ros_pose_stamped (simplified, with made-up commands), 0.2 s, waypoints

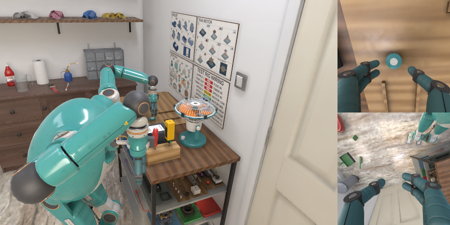R 361 -362 331, 1 0 -100, -17 99 -1, 36, tips 0 -27 145, 12 26 147, -12 26 146. L 256 582 73, -1 1 -100, -37 93 1, 61, tips 0 40 145, 12 -39 146, -12 -38 146. Base. Camera 484 -912 821, -7 89 -44, 100 9 3
right_pose: {position: {x: 0.3606, y: -0.3620, z: 0.3310}, orientation: {x: -0.086, y: 0.996, z: -0.002, w: 0.004}}
right_gripper: {position: 0.0356}
right_thumb: {thumb_x: 0.0000, thumb_y: -0.0270, thumb_z: 0.1451}
right_index: {index_x: 0.0115, index_y: 0.0257, index_z: 0.1466}
right_middle: {middle_x: -0.0115, middle_y: 0.0258, middle_z: 0.1464}
left_pose: {position: {x: 0.2561, y: 0.5818, z: 0.0727}, orientation: {x: 0.190, y: -0.982, z: -0.004, w: 0.002}}
left_gripper: {position: 0.0611}
left_thumb: {thumb_x: 0.0000, thumb_y: 0.0397, thumb_z: 0.1455}
left_index: {index_x: 0.0115, index_y: -0.0387, index_z: 0.1462}
left_middle: {middle_x: -0.0115, middle_y: -0.0384, middle_z: 0.1465}
base: {forward: 0.0000, left: 0.0000, turn_left: 0.000}

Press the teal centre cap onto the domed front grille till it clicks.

right_pose: {position: {x: 0.3606, y: -0.3620, z: 0.3311}, orientation: {x: -0.086, y: 0.996, z: -0.002, w: 0.005}}
right_index: {index_x: 0.0115, index_y: 0.0254, index_z: 0.1459}
right_middle: {middle_x: -0.0115, middle_y: 0.0255, middle_z: 0.1463}
left_pose: {position: {x: 0.2560, y: 0.5824, z: 0.0664}, orientation: {x: 0.190, y: -0.982, z: -0.004, w: 0.002}}
left_gripper: {position: 0.0621}
left_thumb: {thumb_x: 0.0000, thumb_y: 0.0401, thumb_z: 0.1455}
left_index: {index_x: 0.0115, index_y: -0.0393, index_z: 0.1461}
left_middle: {middle_x: -0.0115, middle_y: -0.0389, middle_z: 0.1464}
